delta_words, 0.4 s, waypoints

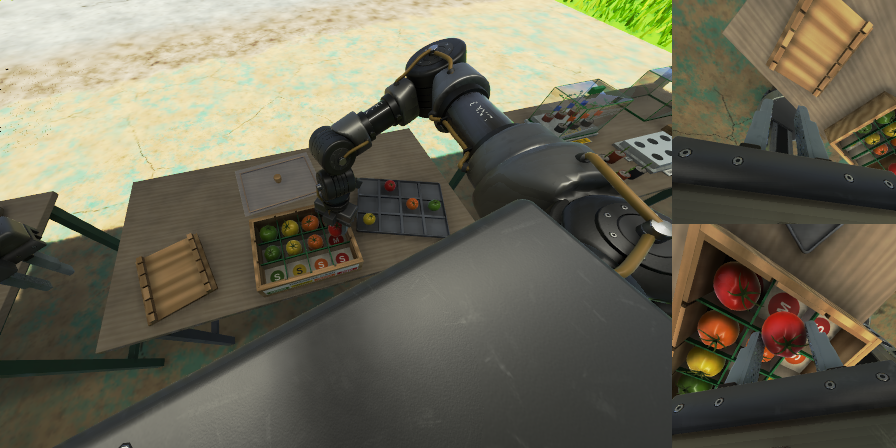R 0 602 345, 0 100 0, 88 0 -48, 48. L -518 402 125, 0 100 0, 63 0 78, 26. Base. Head -28 59. Camera 709, 0 86 51, 100 0 0

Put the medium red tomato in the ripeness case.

R down 52 away 1 tipaway 0 close 2 L right 0 B500500500
